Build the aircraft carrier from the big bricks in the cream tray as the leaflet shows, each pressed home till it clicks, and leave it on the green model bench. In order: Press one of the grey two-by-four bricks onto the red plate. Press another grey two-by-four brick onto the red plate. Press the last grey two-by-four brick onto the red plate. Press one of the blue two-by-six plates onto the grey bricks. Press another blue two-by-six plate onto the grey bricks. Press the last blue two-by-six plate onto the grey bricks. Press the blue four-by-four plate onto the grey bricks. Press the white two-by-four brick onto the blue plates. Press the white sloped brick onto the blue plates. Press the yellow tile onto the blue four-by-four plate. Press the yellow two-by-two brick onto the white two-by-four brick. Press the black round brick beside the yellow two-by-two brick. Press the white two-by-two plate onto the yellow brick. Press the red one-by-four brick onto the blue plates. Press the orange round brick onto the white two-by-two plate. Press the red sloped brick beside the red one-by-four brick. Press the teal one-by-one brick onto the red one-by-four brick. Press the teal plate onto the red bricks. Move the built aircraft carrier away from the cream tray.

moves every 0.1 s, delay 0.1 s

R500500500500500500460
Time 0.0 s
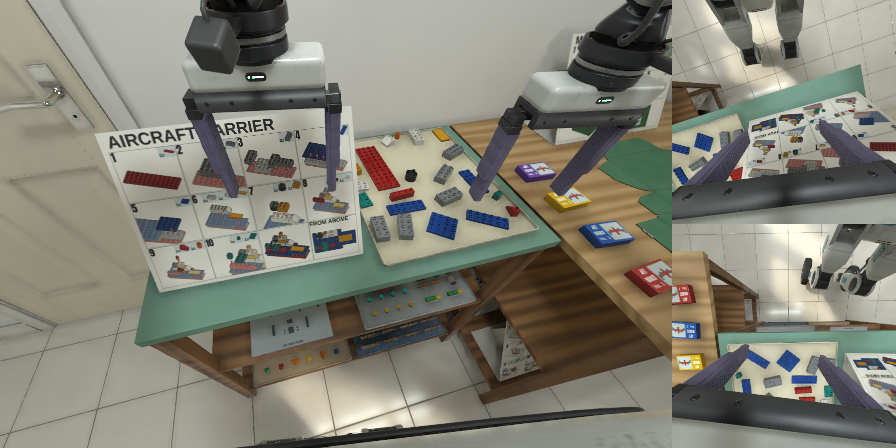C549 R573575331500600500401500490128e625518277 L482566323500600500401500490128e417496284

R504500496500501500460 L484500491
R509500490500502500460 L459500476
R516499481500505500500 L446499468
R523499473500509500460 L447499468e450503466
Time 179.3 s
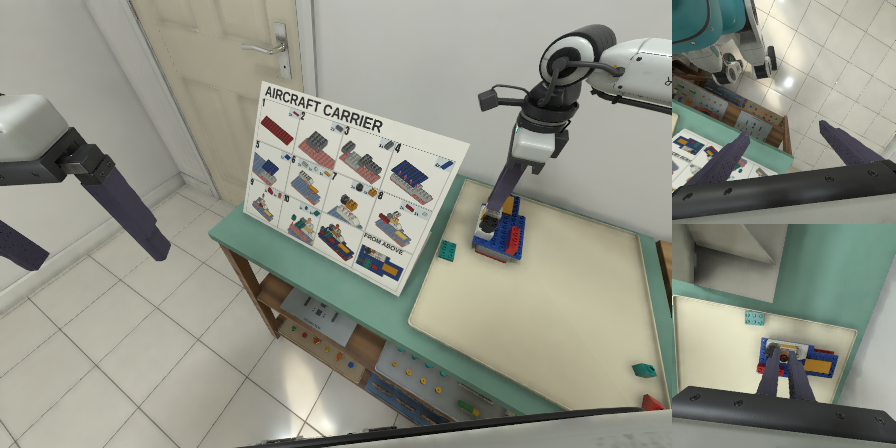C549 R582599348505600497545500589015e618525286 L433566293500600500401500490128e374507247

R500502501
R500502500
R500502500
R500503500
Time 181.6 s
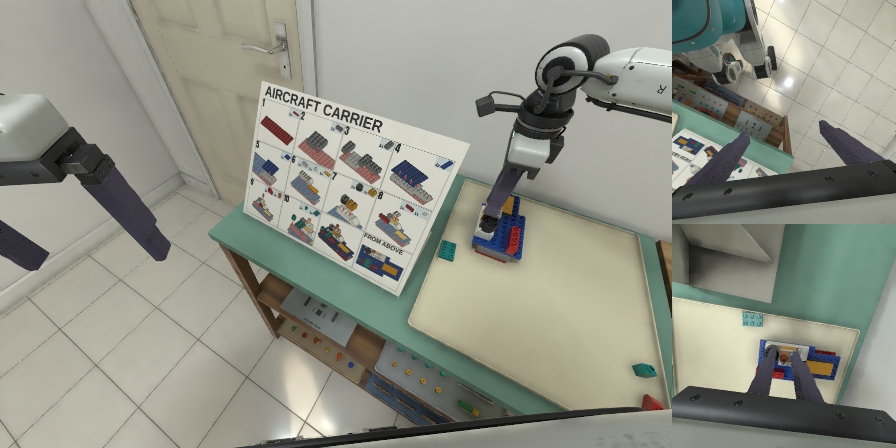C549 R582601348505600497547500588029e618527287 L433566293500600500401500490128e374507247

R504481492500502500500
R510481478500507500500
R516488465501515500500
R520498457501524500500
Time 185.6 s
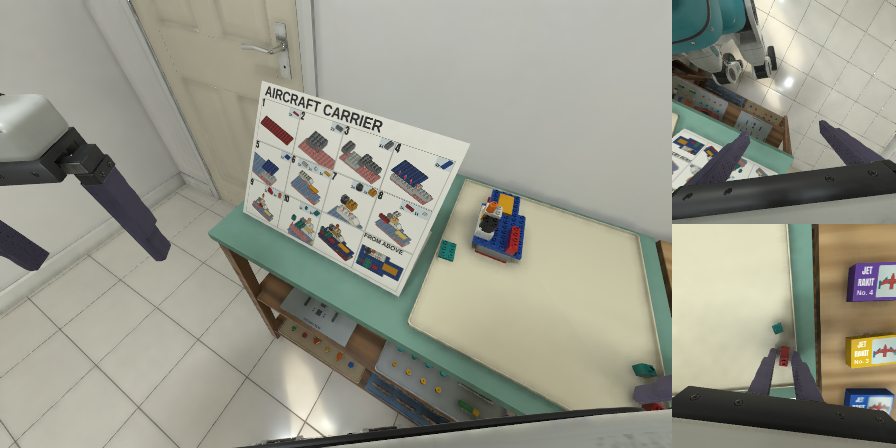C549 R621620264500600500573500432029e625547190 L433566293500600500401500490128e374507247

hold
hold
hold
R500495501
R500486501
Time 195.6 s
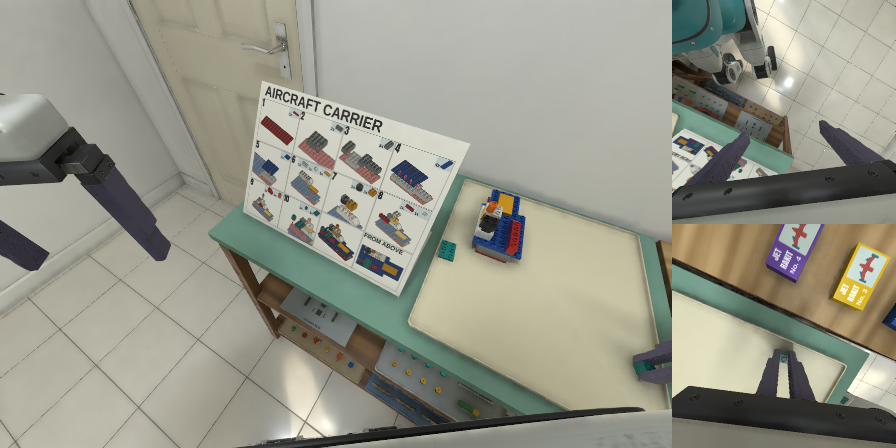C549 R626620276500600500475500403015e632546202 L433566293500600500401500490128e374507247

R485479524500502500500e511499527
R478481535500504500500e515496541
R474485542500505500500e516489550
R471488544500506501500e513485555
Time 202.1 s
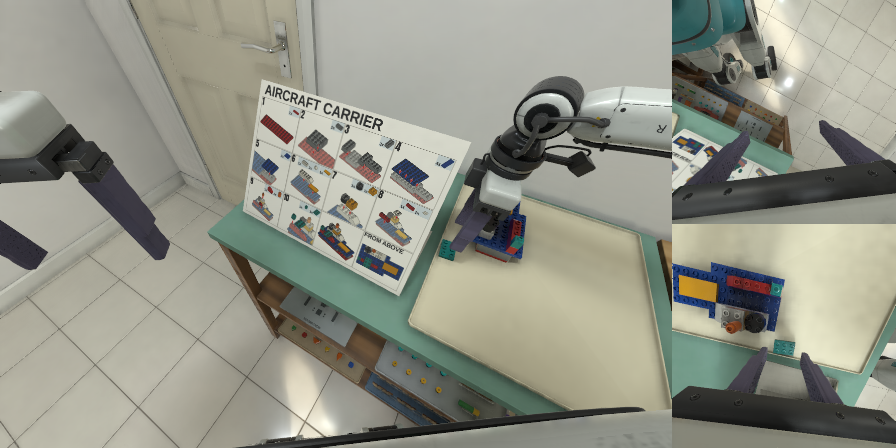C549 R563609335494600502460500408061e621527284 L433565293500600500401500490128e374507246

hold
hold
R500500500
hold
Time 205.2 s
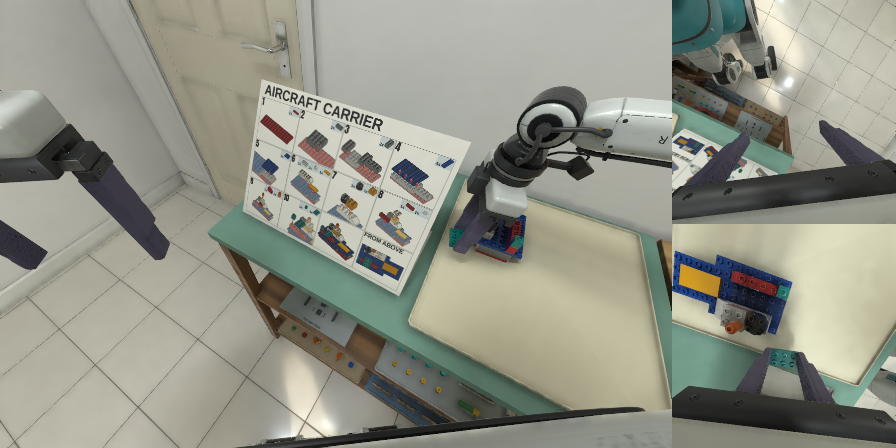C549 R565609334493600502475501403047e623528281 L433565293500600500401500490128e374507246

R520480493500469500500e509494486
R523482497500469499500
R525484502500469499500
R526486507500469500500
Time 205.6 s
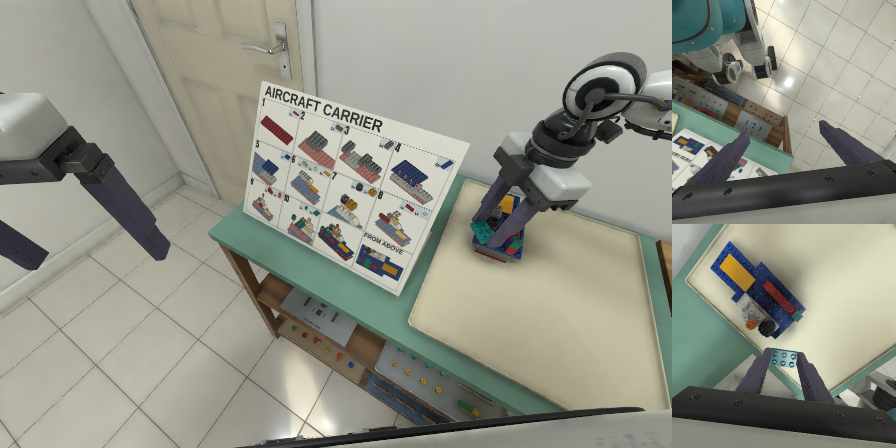C549 R573600331493600499521500402047e627526275 L433566293500600500401500490128e374507247

R526487509500470500500
R527490511500470499500
R527492512500469499500
R526501512500470499500
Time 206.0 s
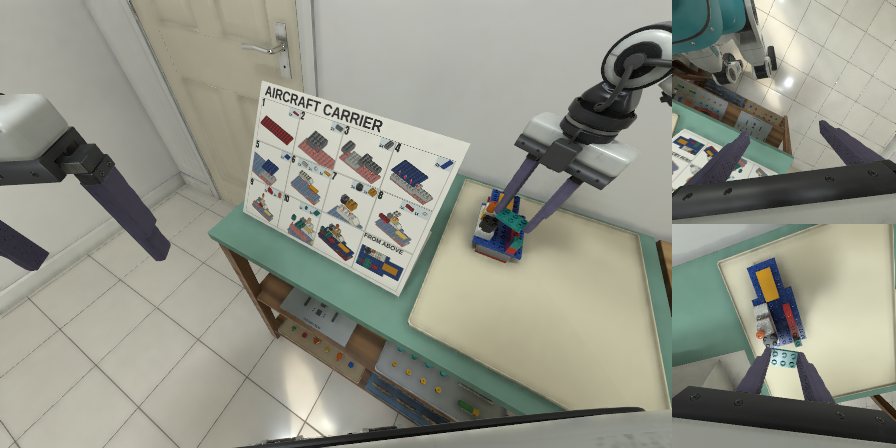C549 R585594335494600496563500422047e628526274 L433566293500600500401500490128e374507247

R524513511500473500500
R518522508500481500500
R508527505501491499500e499503502
R502525502
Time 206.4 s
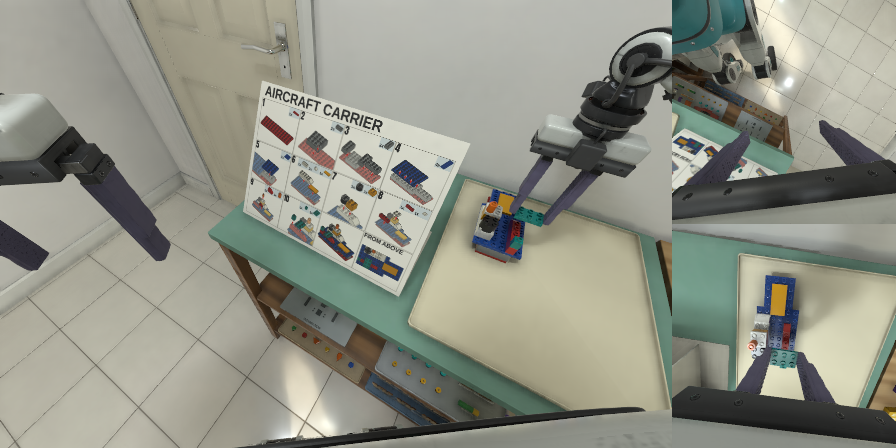C549 R595598339496600493588500452047e627528275 L433566293500600500401500490128e374507246

R500518500
R500511499
R500504500
R500501500
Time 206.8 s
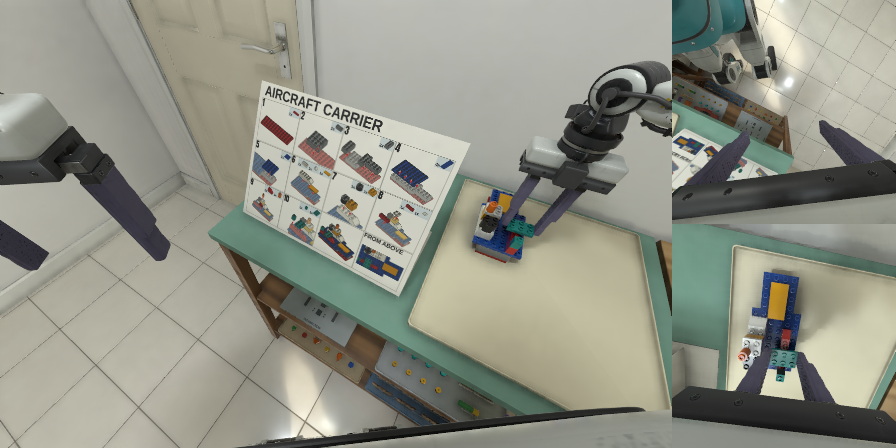C549 R596607340497600494589500454047e627529276 L433566293500600500401500490128e374507246

hold
hold
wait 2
R499502501
hold
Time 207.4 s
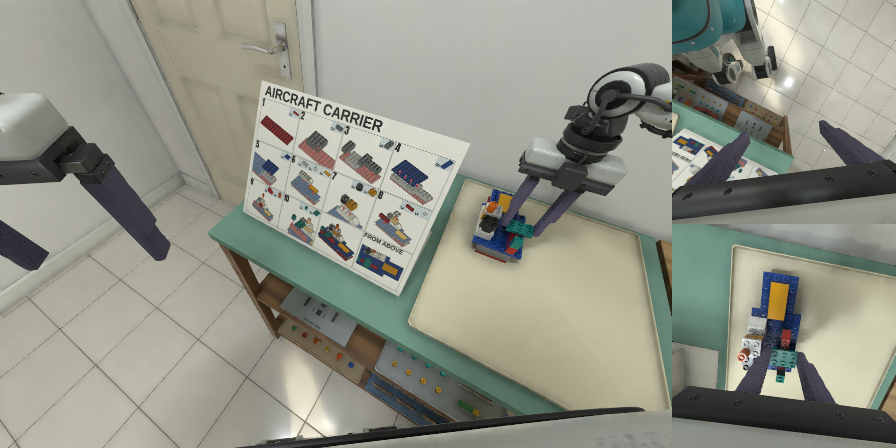C549 R596607340497600494589500453047e627529276 L433566293500600500401500490128e374507247

R500502500
R500502500
R500503500
R500505500
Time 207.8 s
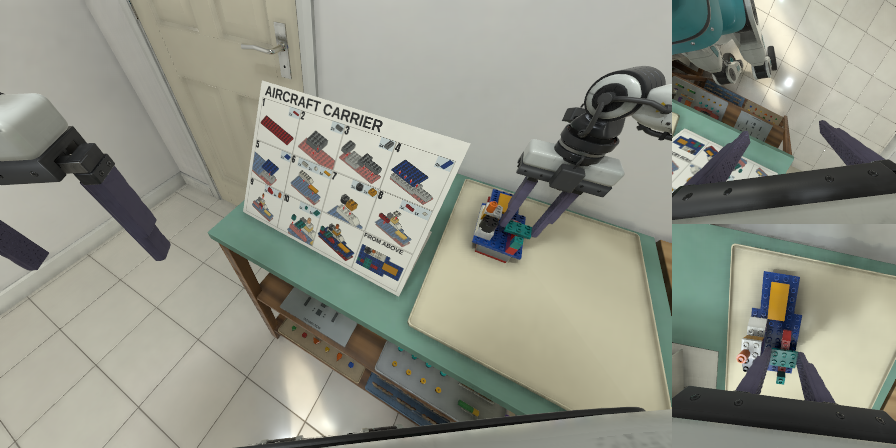C549 R595608340497600494589500453047e627529276 L433566293500600500401500490128e374507247

R500507500
R500508500
R500508500
hold
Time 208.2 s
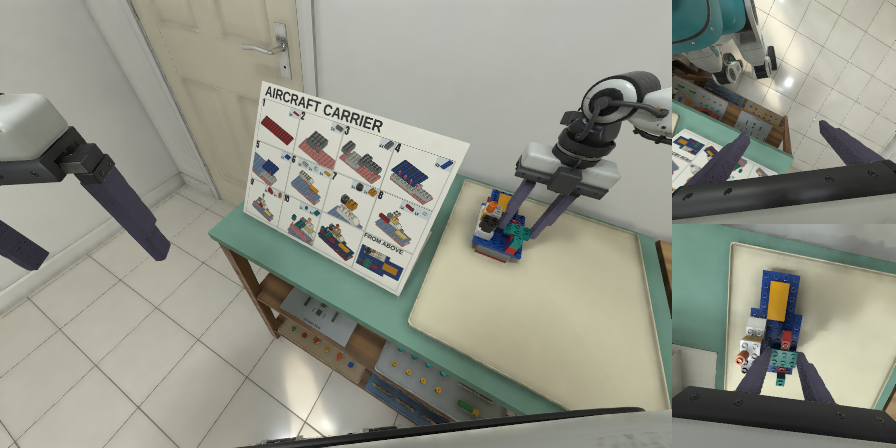C549 R596609340497600494589500453047e627530277 L433566293500600500401500490128e374507247

R500508500500500500500
R500505500
R500501500
hold
hold
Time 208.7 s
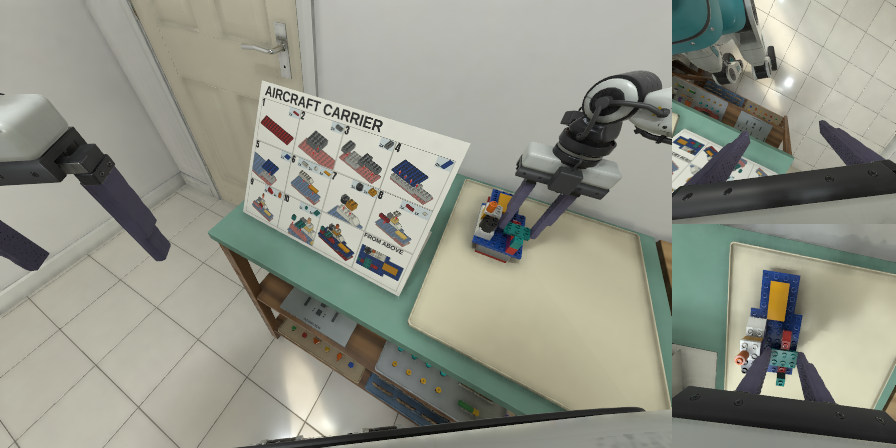C549 R595609340497600494589500453047e627530276 L433566293500600500401500490128e374507247

hold
hold
hold
R500501500500500500510
R500501500500500500508
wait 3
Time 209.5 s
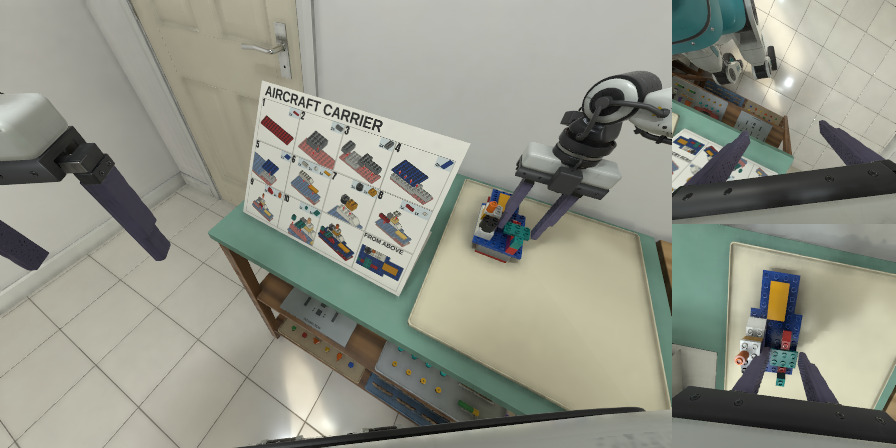C549 R595610340497600494589500453057e627530276 L433566293500600500401500490128e374507247

hold
R500495500
R500488500
R500479502501500500500
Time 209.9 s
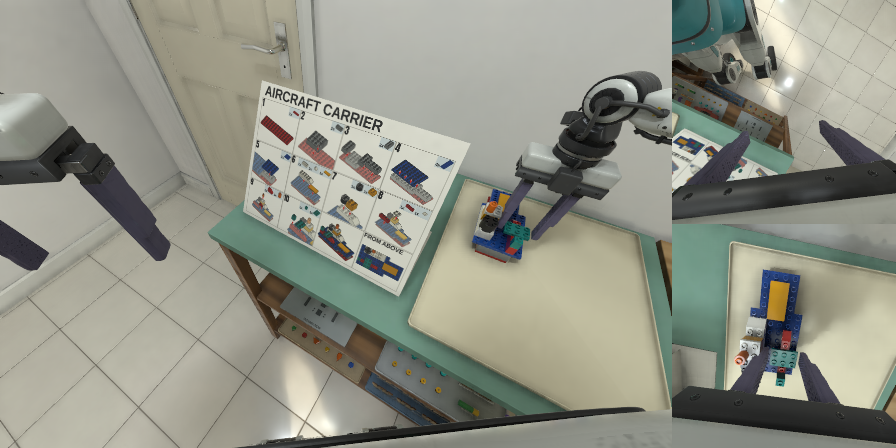C549 R595609340497600494589500453055e627530276 L433566293500600500401500490128e374507247

R500471506502500499500
R498468513502500498500
R497472523503500498500
R497486524503500498500
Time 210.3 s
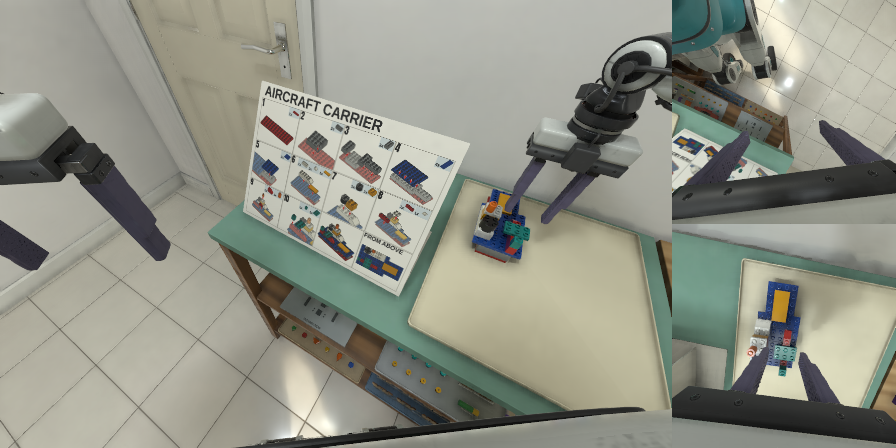C549 R595597343498600496589500454055e626527277 L433566293500600500401500490128e374507247

R498506516502500499500
R499517508
R500517503501500500500
R500511501
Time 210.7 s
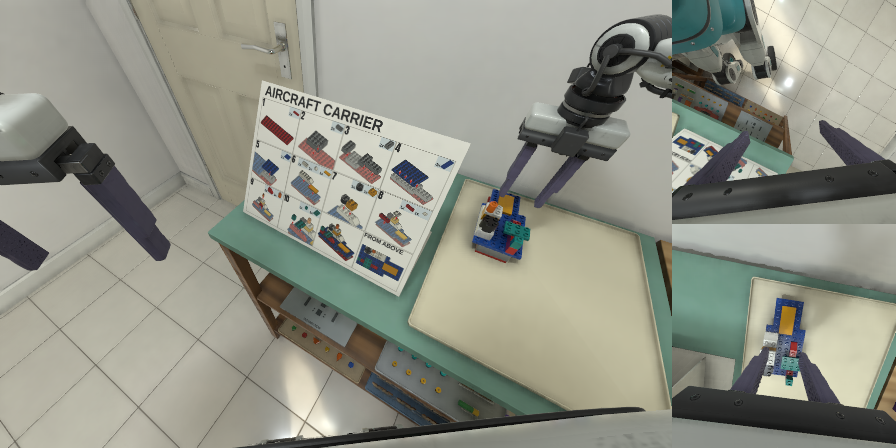C549 R594597350500600499589500453055e623527281 L433566293500600500401500490128e374507247

hold
hold
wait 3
R500500500500500500540
R500500500500500500540
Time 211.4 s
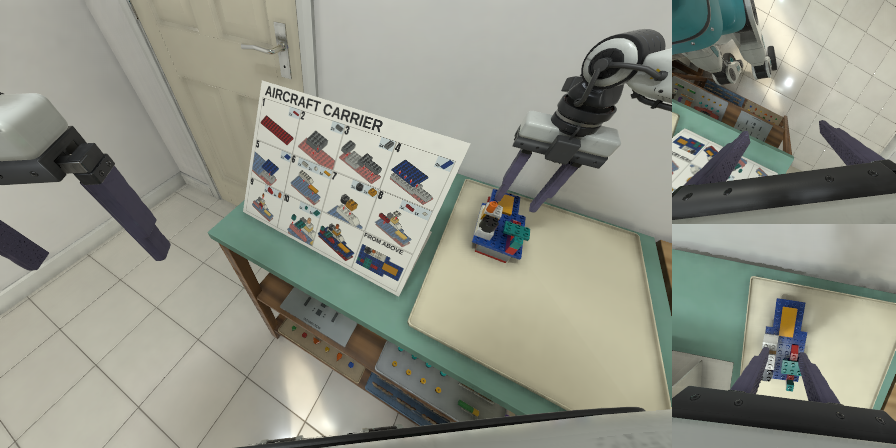C549 R594600350500600500588500453055e623527281 L433566293500600500401500490128e374507247

R500500500500500500540
R500500500500500500540
R500500500500500500540
R500500500500500500534
hold
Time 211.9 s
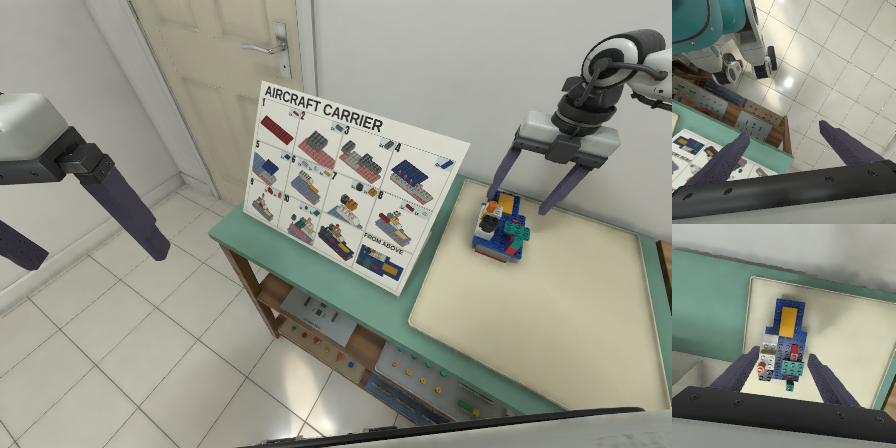C549 R594600350500600500588500453095e623527281 L433566293500600500401500490128e374507247

hold
hold
hold
R500504500
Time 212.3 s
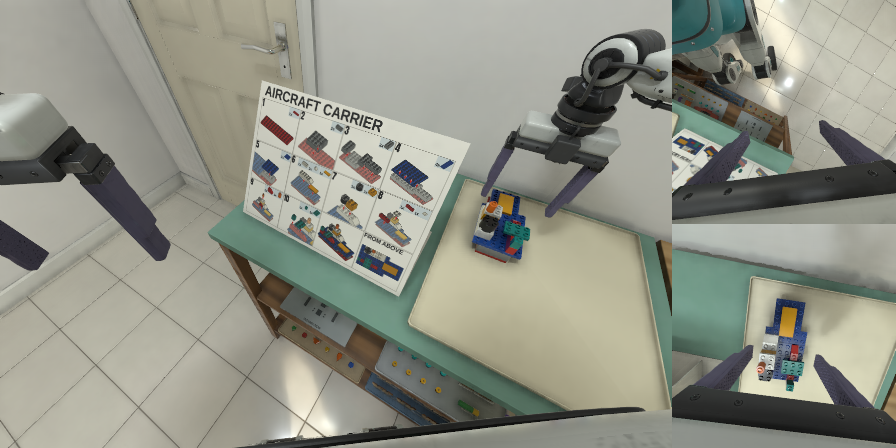C549 R594600350500600500588500453112e623527281 L433566293500600500401500490128e374507247

R500510500
R500518500e499503502
R500526500e498505504
R500528500e499507502
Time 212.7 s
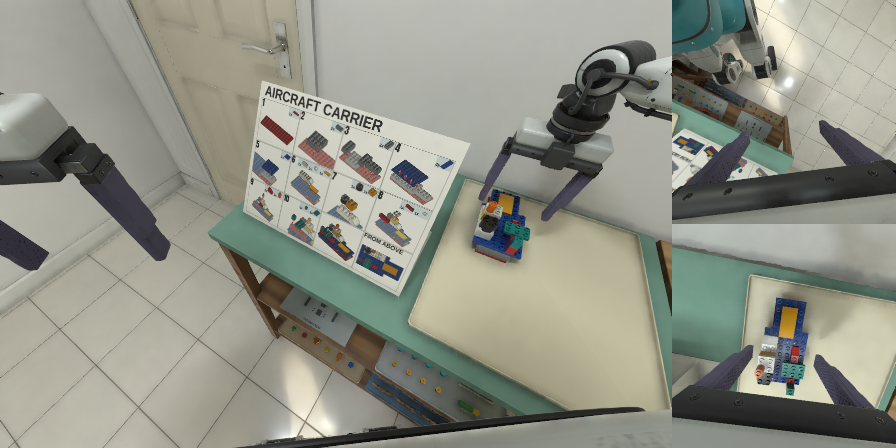C549 R594604350500600500588500453112e623528282 L433566293500600500401500490128e374507247

R500525500
R500520500
R500515500
R500509500
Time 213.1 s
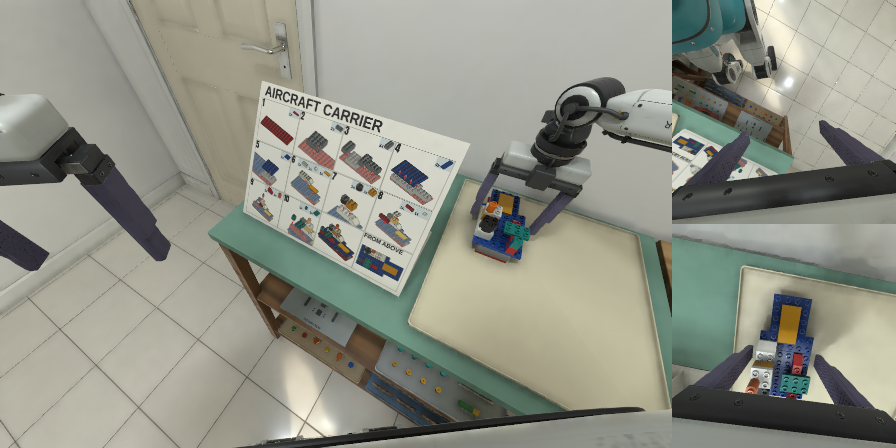C549 R594615350500600500588500453112e622532283 L433566293500600500401500490128e374507247

hold
hold
hold
hold
hold
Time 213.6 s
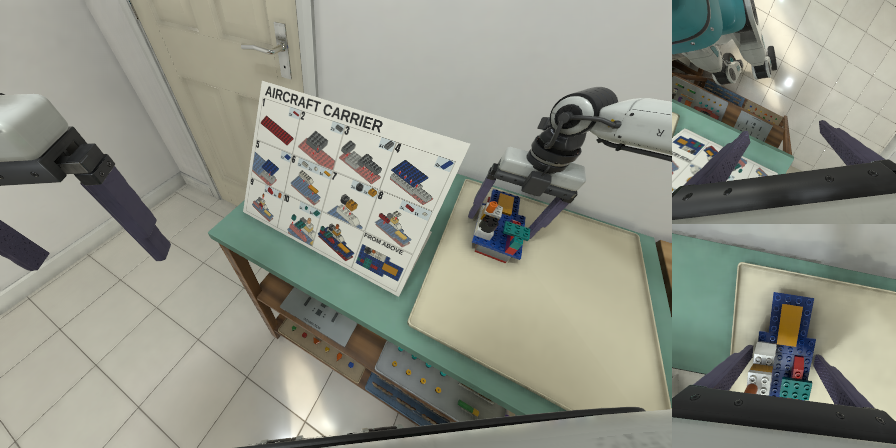C549 R594618350500600500588500453112e622532283 L433566293500600500401500490128e374507247

R500500500500500500470
hold
hold
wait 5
R500496501
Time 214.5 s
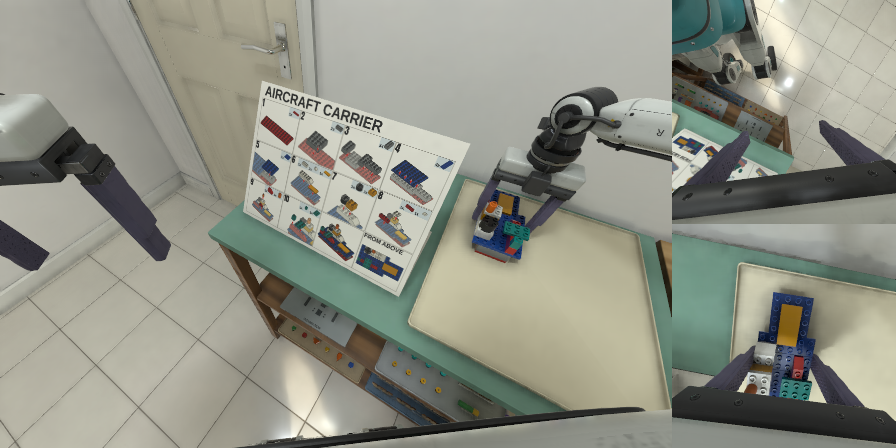C549 R594618350500600500588500453096e622532283 L433566293500600500401500490128e374507247

R499488501
R492483507
R482484516
R472489525500501499500
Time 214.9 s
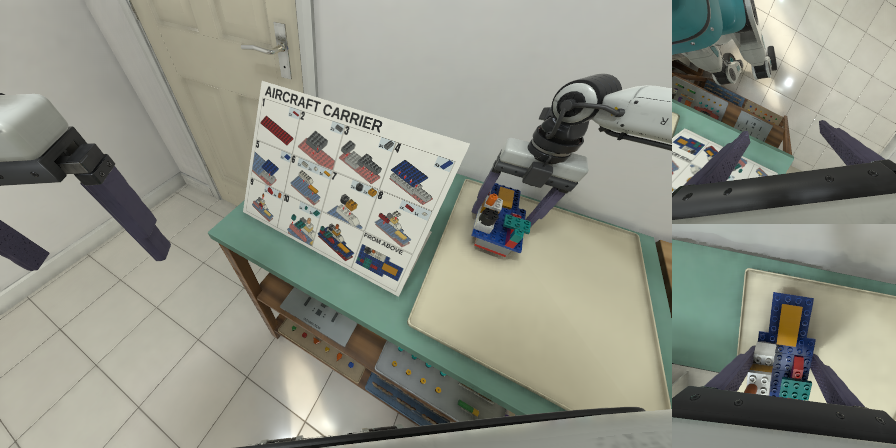C549 R592613353500600500588500453096e621531284 L433566293500600500401500490128e374507247

R466495531
R464499533500501500500
R463501533
R465503532501501500500
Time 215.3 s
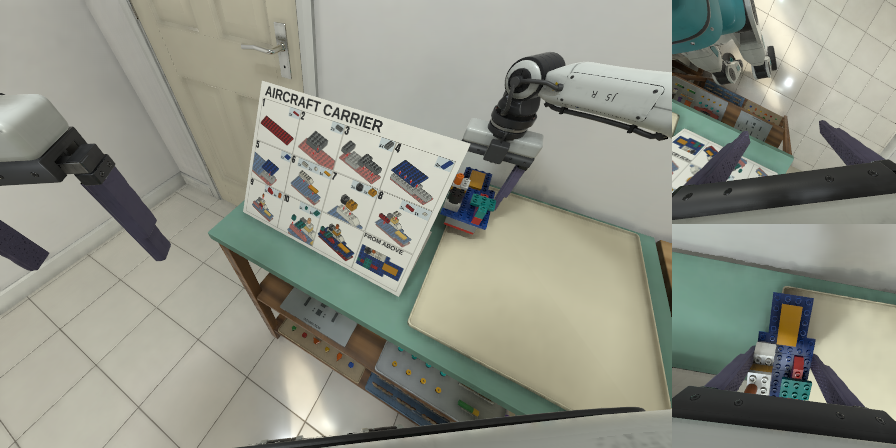C549 R579611364500600499588499452096e608531297 L433566293500600500401500490128e374507247

R467504530501502500500
R472506526
R478509521
R485510514
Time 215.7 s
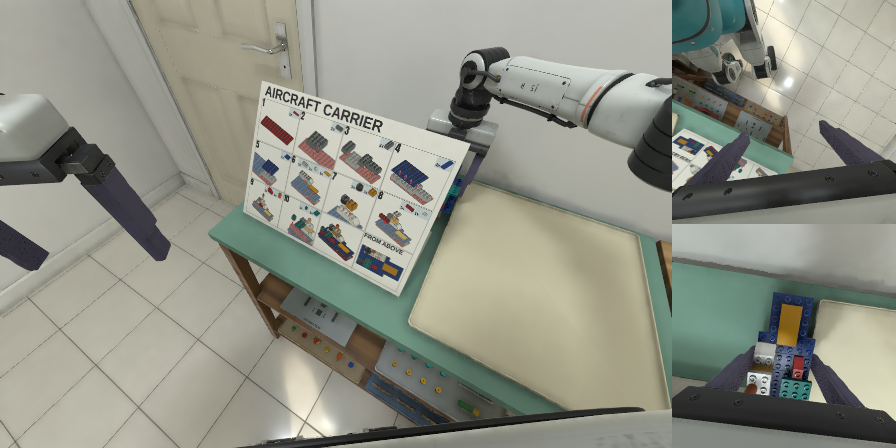C549 R563614378500600499587500450096e588535307 L433566293500600500401500490128e374507246

R493511507
R499510503
R501508500
R500505500
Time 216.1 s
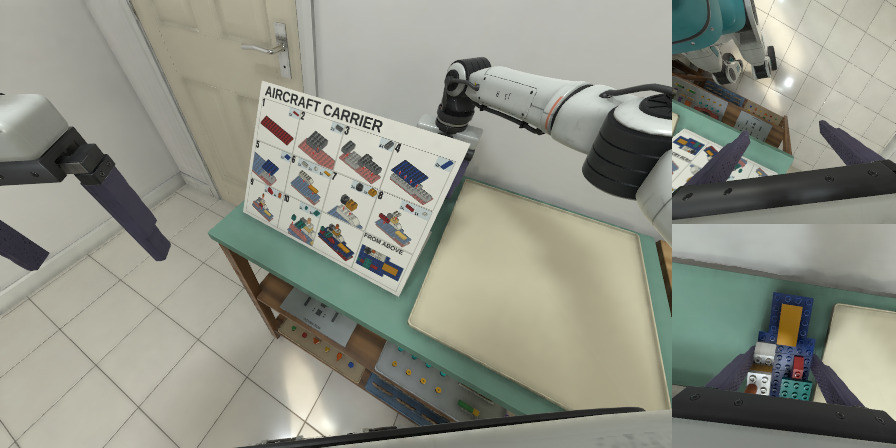C549 R560618381500600500587500450096e579538309 L433566293500600500401500490128e374507246

hold
hold
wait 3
R500502500500500500523
hold
